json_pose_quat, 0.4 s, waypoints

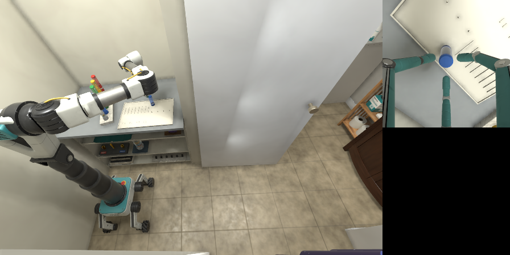R 572 -388 132, 0 0 -100, -34 94 0, 46, tips 0 -29 200, 25 15 199, -26 15 199. Base. Camera -407 -776 998, 59 7 -81, -2 -100 -9
{"arm": {"position": [0.572, -0.388, 0.132], "rotation": [0.001, 0.173, -0.985, 0.001], "gripper": 0.046, "thumb": [0.000, -0.029, 0.200], "index": [0.025, 0.015, 0.199], "middle": [-0.026, 0.015, 0.199]}, "base": [0.000, 0.000, 0.000]}

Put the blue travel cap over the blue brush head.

{"arm": {"position": [0.573, -0.387, 0.093], "index": [0.025, 0.014, 0.199]}}
